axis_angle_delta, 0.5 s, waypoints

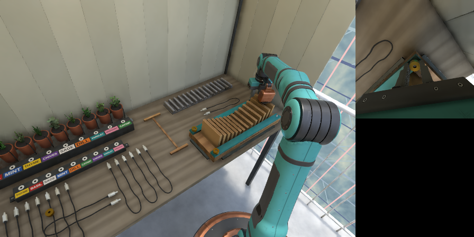R 676 -366 66, 0 0 -100, -29 -96 0, 25. Base. Camera -26 397 805, 66 -27 -70, -36 -93 3

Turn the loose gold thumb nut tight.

position: -0.1 0.0 0.1; rotation: 0.00 0.00 1.00 42.3; gripper: 4.0
base: 0.0 0.0 0.0
